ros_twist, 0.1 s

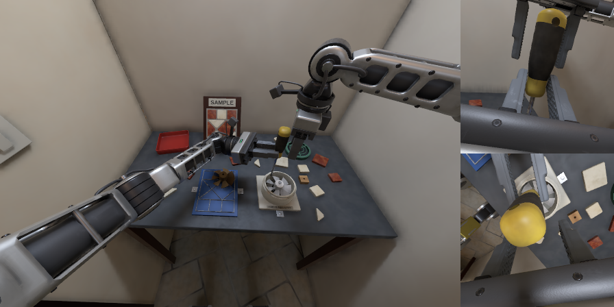R 432 -177 239, 0 1 -100, 91 -41 0, 56. L 448 -135 210, -39 -89 22, -91 40 0, 27. Base. Head 0 45. Camera 121 0 524, 71 0 -71, 0 -100 0

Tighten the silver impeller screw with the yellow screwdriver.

right_twist: {linear: {x: 0.000, y: 0.000, z: 0.000}, angular: {x: 0.00, y: 0.00, z: 0.00}}
right_gripper: {position: 0.056}
left_twist: {linear: {x: -0.051, y: -0.126, z: -0.006}, angular: {x: 0.00, y: 0.00, z: 0.00}}
left_gripper: {position: 0.000}
cmd_vel: {linear: {x: 0.000, y: 0.000}, angular: {z: 0.00}}
head: {pan: 0.00, tilt: 0.00}
